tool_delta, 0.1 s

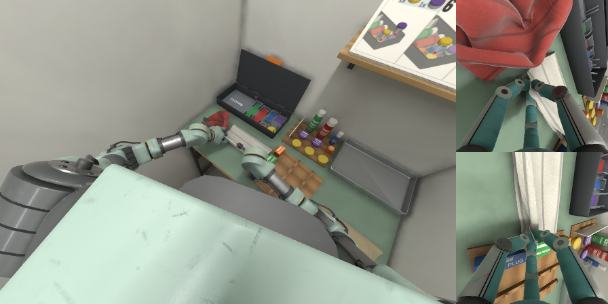R 147 675 356, 24 84 49, 89 -39 23, 0, tips 0 -6 147, 9 5 149, -6 2 149. L -17 696 498, 44 74 51, 44 -67 60, 0, tips 0 6 148, 7 -6 149, -6 -6 148. Base. Head 22 60. Camera 1526, 0 87 50, 100 0 0

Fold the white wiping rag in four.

R498499499500500500500t500495497i498499494m500502494 L502498499500500500499t500504496i500503494m499502495
